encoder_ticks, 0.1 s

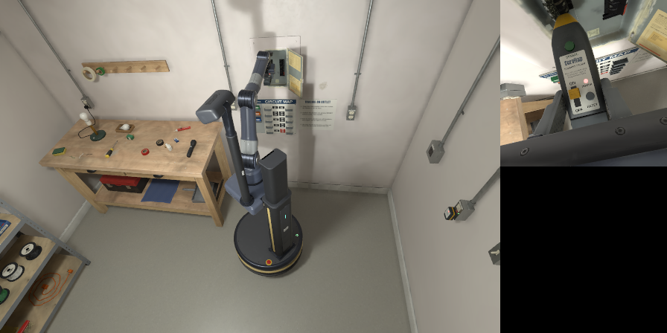R joints 60 24 50 4 76 -7, 357 -477 1366, 32 -40 -86, -79 -61 -1, 46. Torso joints 588. Base. Camera -884 628 2306, 56 -37 -74, -66 -74 -13
2727,2315,2612,2096,2916,1966,46,588,0,0,2048

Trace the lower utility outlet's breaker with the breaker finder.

2727,2295,2641,2097,2907,1963,37,588,0,0,2048
